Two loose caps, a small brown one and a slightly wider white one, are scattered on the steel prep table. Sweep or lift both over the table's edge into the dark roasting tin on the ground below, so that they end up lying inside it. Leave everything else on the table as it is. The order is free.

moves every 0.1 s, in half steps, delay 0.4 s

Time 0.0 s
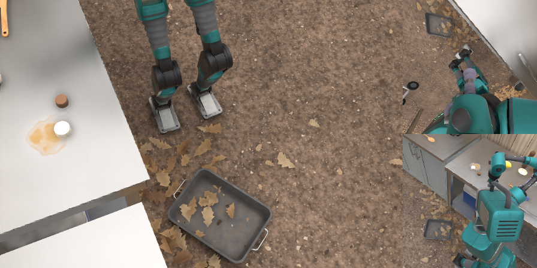C562 R449731484492600494402493516040e388692515

hold
R496502488500498500500
R489506467498496501500
R482512442497492500500
R478516421497488500500
R472518407496486501500
R470520398496486501500
R468520395496486501500
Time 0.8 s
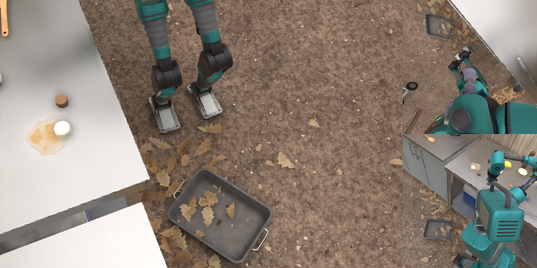C562 R447732479492599494401493514040e388693513

R468522395494488502500
R468524395494488502500
R468524395496488501500
R469528397496488501500
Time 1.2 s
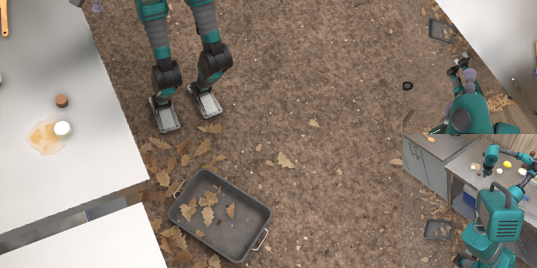C562 R441736458493599491400493504040e387697504

R470532398494486502500
R470538398494484502500
R470544401493484501500
R476550415493482501500
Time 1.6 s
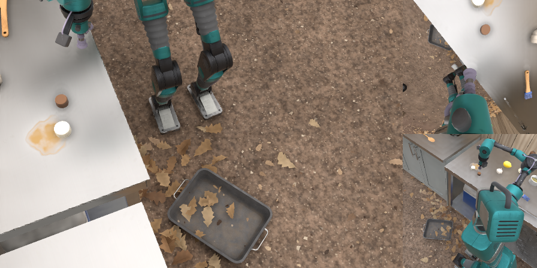C562 R434741436493599489400492495040e389700494

R481554431493480501500
R488548453493484501500
R493538475493488501500
R498522488494492499500
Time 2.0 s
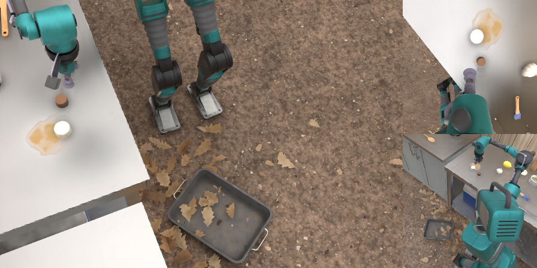C562 R427751414494599485402491483040e394701483

R499508496
hold
R500500500
hold
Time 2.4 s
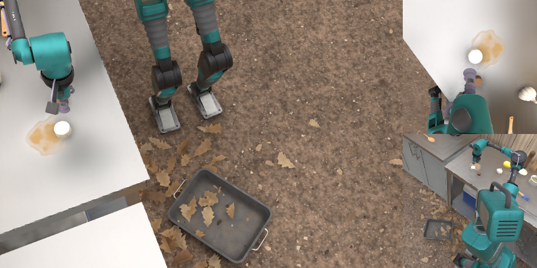C562 R425760406495598480404490473040e397704477

R496510498
R489524496
R484538492
R481548489500500500460
R484548490
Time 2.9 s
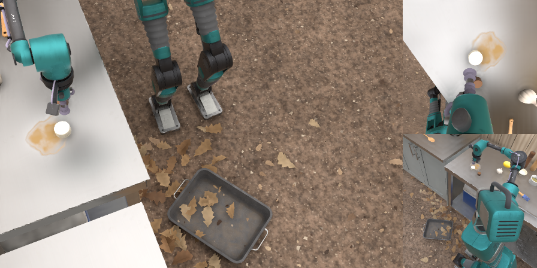C562 R425761405495598480404490473040e397705477

R491542492
R495530494
R499518496
R499508498
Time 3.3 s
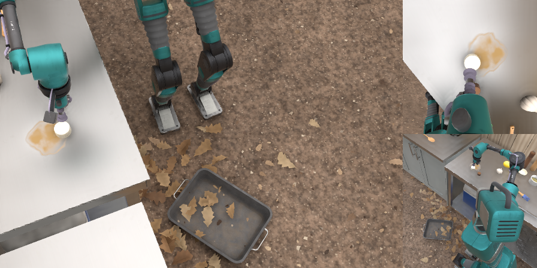C562 R421768404495598480404490472040e396708476

R500504500
hold
hold
hold
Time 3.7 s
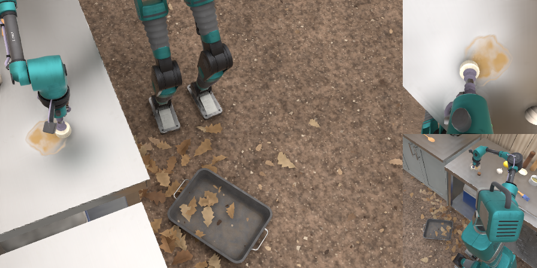C562 R420775402496598480404490472000e397710474

R500504500
R500508500
hold
hold
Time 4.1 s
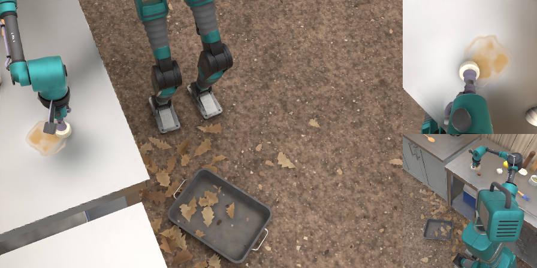C562 R420776402496598480404490472000e397711474

hold
R501490504501500502540
R501474507
R502458509
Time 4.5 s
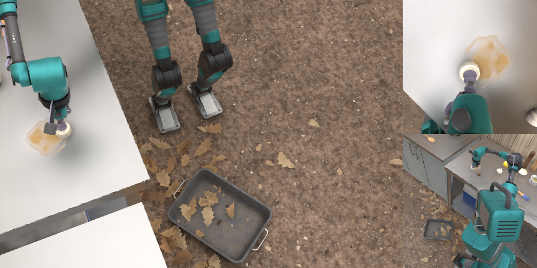C562 R420776402496598480404490472000e397711474

R503450510
R502458509
R501474504
R501488502
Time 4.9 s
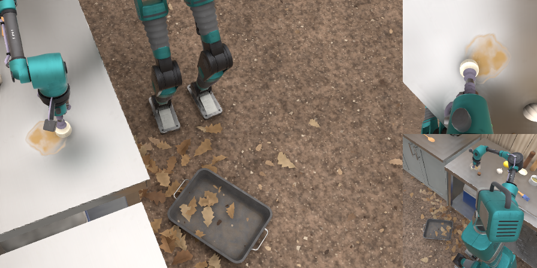C562 R420772403495598480405489472040e397710474

hold
hold
hold
R499512498
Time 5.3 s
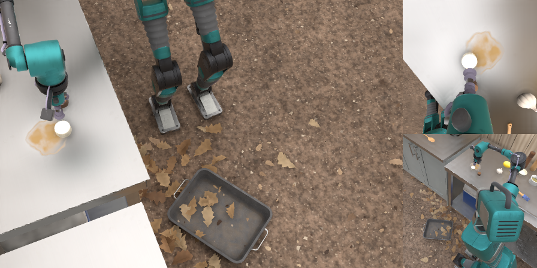C562 R421765405495598480404489472040e396707477

R499524496
R498534494
R497538492499500498460
R498536494
R498528494
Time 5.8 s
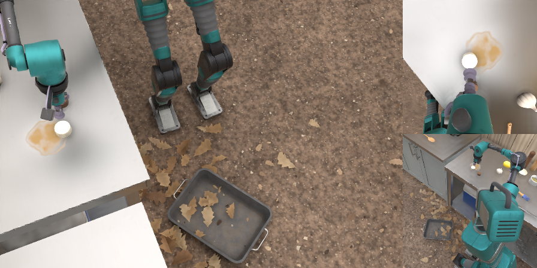C562 R421765405495598480404489472040e396707477

R499518496
R500510497
hold
hold
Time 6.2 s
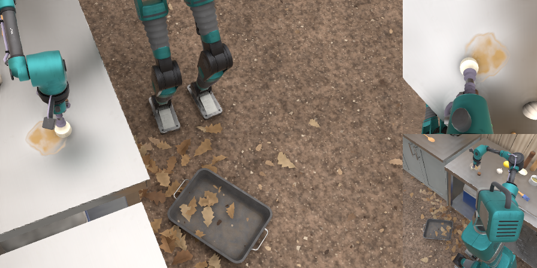C562 R420773403496598480404490472040e396710475

hold
R500482500
R501460502496500501500
R504438502486498501500
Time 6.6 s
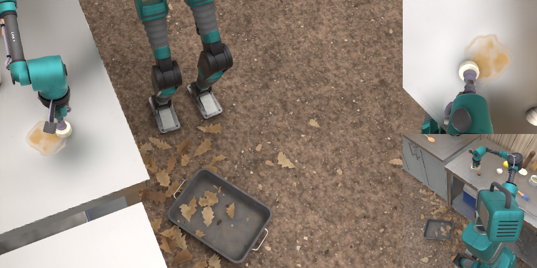C562 R420776403496598480404490472000e397710474

R511430507476498499500e471498538
R534438524469498499500e466506545
R558456541467498501500
R577474551469500499500
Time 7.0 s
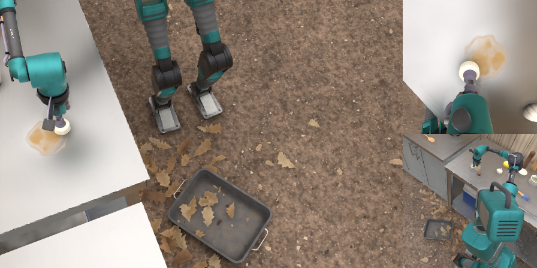C562 R420771403495598478404489472000e396709475

R583484556470500498500
R576492554474498500500
R566494547479498499500
R549496533483498498500
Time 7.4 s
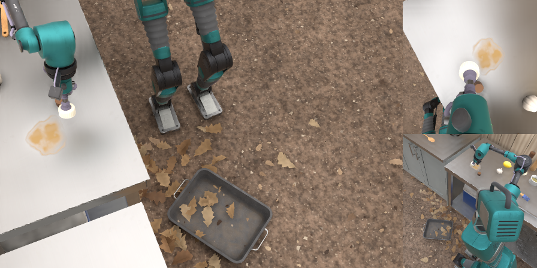C562 R427758408496590457405483474000e390709484

R531496519489500499500
R513500510
R504500505
hold
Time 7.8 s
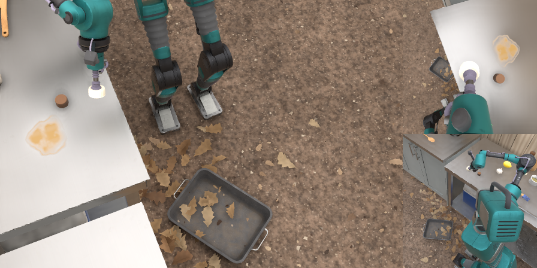C562 R444756419497580440405479477000e391704487

hold
hold
R498500497
R489500493499504498500
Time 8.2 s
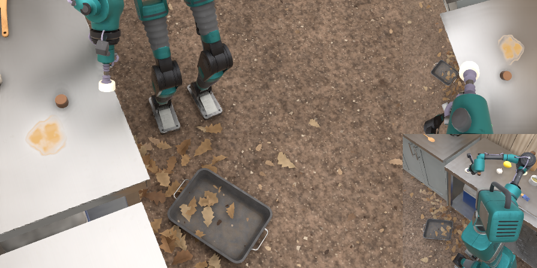C562 R448755422497577436405478478000e392702487

R478500489498510497500
R468502485496514495500e482532507
R468506482495514497500e477550503
R473508483495512497500e480560498
R480510485495510497500e483568495
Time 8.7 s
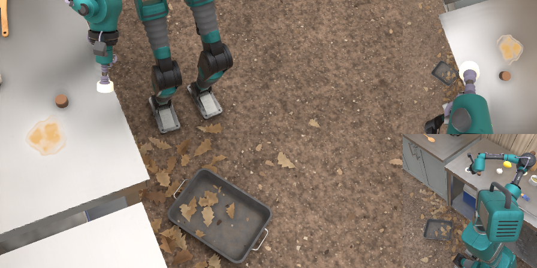C562 R446756421496577436404479480000e391703487

R487508487496508498500e485582491
R493508491496506498500e491582492
R495510491498506497500e497566492
R500510490498504497500
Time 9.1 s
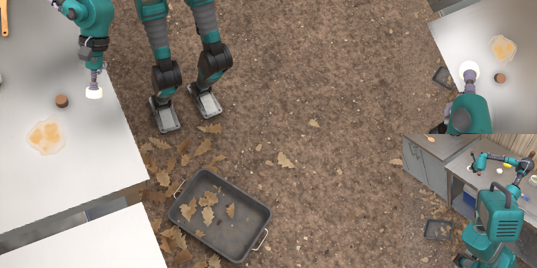C562 R440757417493575434402482490000e387712488

R502512486496504498500e504530489
R508518481495504497500e508526484
R520518477493502495500e514530479
R533518474492500493500e519530472
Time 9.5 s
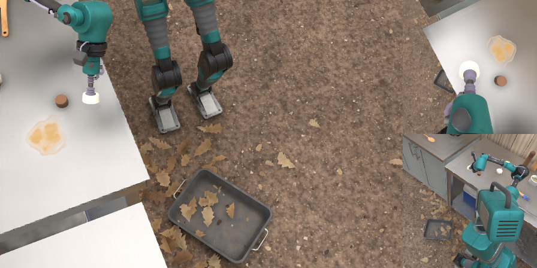C562 R439759415492573433401484495000e385729486

R544516472492496493500e521522468
R558510470492492493500e532522459
R568502469492490493500e538518454
R578496469492488493500e541506452
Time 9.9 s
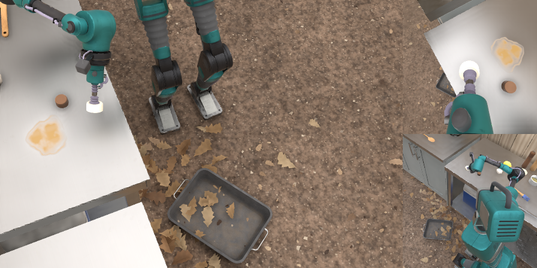C562 R442762411492571430401487498000e387735483

R583488472492486493500e539494453
R581478476494484492500e542486456
R577472477494486492500e540482460
R572470481494488492500e537478466
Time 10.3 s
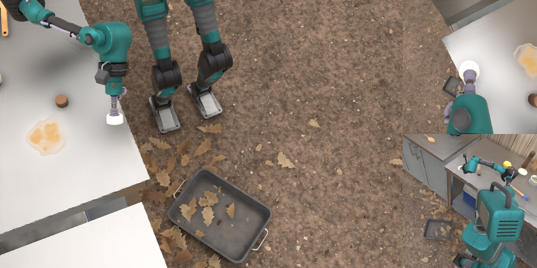C562 R455764404500568426401491492000e393740474

R564468485495488494500e533474471
R554468488496490495500e530472476
R544470491496492495500e526474482
R535474493498494497500e520476487
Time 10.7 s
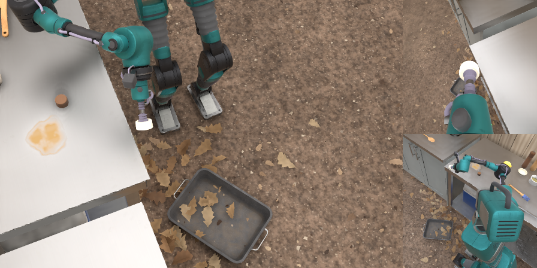C562 R473759398511564424402496482000e403738464

R523480494498496497500e514482492
R515486496
R507494499499498498500
hold
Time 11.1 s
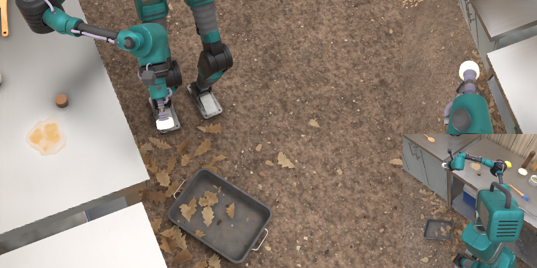C562 R484753395519561423403499475000e410732458

hold
R502500499
R517504499502494499500
R538510500505486496500
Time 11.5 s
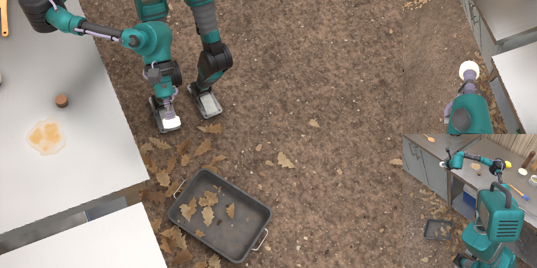C562 R487750395521560423404500474000e412730457

R561516500506478495500
R580520501507470492500
R594524502507468489500
R602526503506468488500
R607528502506468485500e559518478
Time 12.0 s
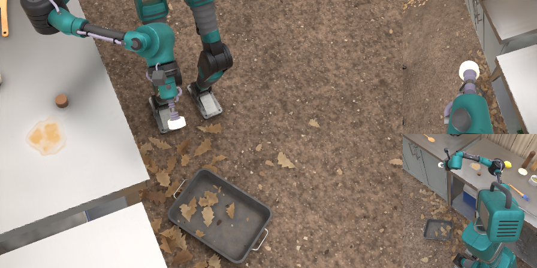C562 R491751395526561425405502469000e414730455

R605530503505470483500e562522481
R605530506503474485500
R605532506503478485500
R605534506500482484500
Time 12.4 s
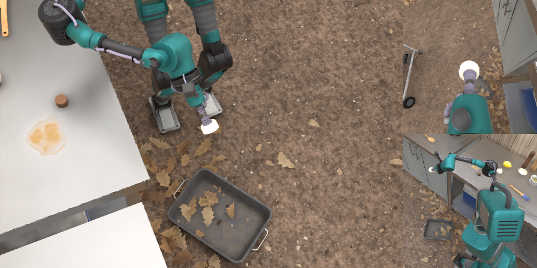C562 R511756395546562437415510448000e425735450

R603538510499486486500
R602540513499488486500
R601542514498490484500
R599546518497494487500
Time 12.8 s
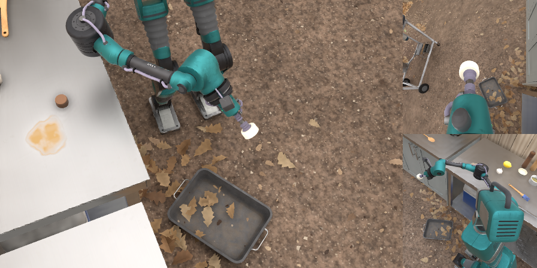C562 R534763396564558450429521433000e441740447

R594550522496496488500
R586560531495496491500
R574570538497496492500
R548582544
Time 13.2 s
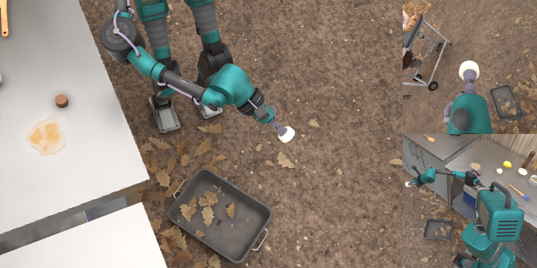C562 R557772398575551457439528426000e459749448

R518594545498498497500
R490598542497496500500
R473598540
R462596536500500503500
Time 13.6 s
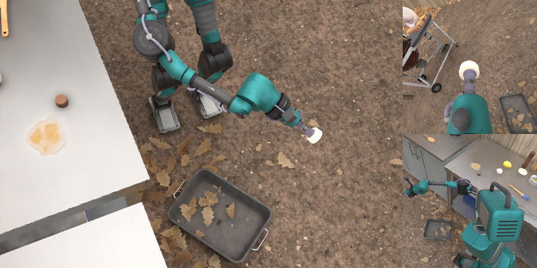C562 R576785405580545459443531423000e477758454

R454596532498502504500
R450594530499502506500
R448592528501504507500
R446592528499506508500
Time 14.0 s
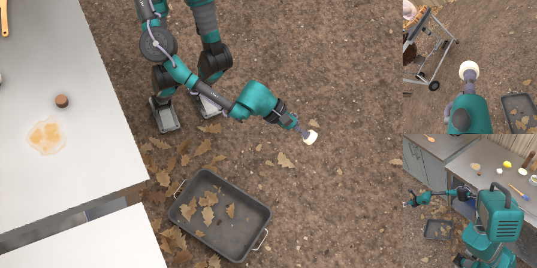C562 R575806414581543460445530422000e476769460

R440590525497508510500
R440590525497508512500
R439590523496508514500
R438590521497510515500
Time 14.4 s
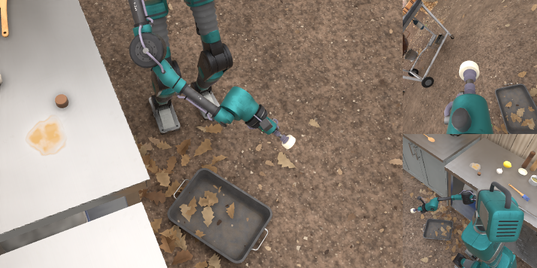C562 R565826421578547458442527423000e468780465

R438586521498510517500
R437586524497510518500
R436586523495510519500
R441578519497510518500e509524549
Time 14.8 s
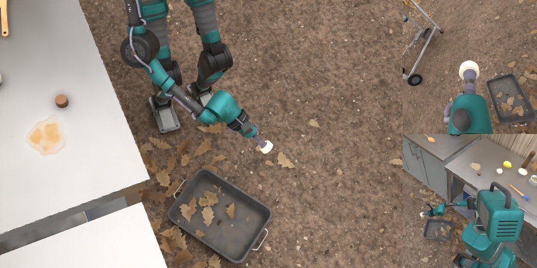C562 R551846427571552453436520426000e462792476

R451566516498508517500e514516540
R463548511497506512500e513508523
R475530507496504508500e509502511
R490514503
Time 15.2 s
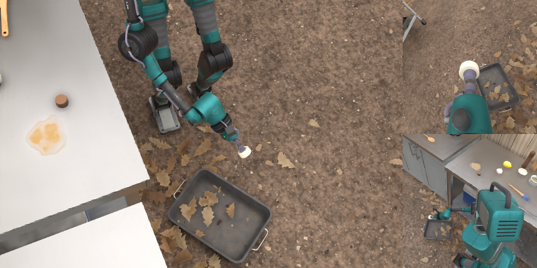C562 R537865431560560446429509430000e459799487

hold
hold
hold
hold
